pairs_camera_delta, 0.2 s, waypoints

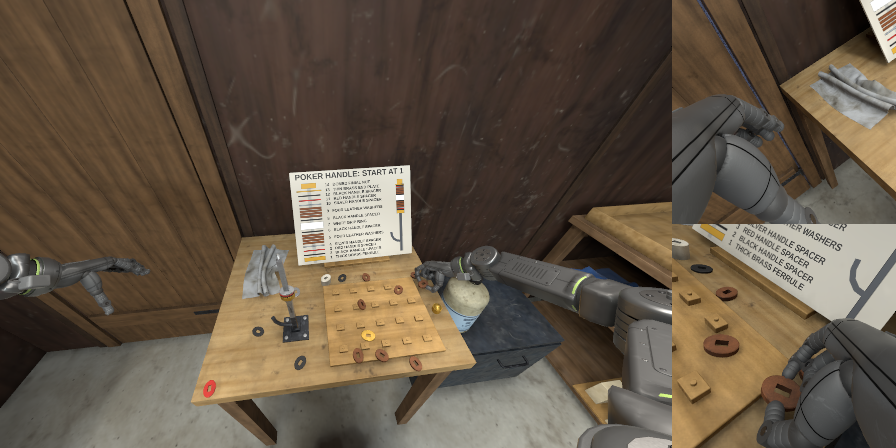R 274 194 712, -38 83 40, -50 -55 66, 13, tips 14 21 91, 15 55 92, 5 37 55, -8 34 50, -18 33 45. L -458 143 492, 34 75 57, -5 62 -78, 81, tips 13 10 103, 18 -89 104, 3 -90 105, -11 -90 102, -24 -88 86. Base. Camera 621, 0 -78 -62

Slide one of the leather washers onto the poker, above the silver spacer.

R: position x=-49 y=-34 z=-25 rotation rx=+0.0 ry=+2.4 rz=+2.2 grip=-13 thumb thumb_x=+0 thumb_y=+3 thumb_z=-2 index index_x=+1 index_y=-6 index_z=-3 middle middle_x=+0 middle_y=+0 middle_z=+0 ring ring_x=+0 ring_y=+1 ring_z=-1 little little_x=+0 little_y=+1 little_z=-1 | L: position x=+0 y=+0 z=+0 | base forward=+0 left=+0 turn_left=+0.0
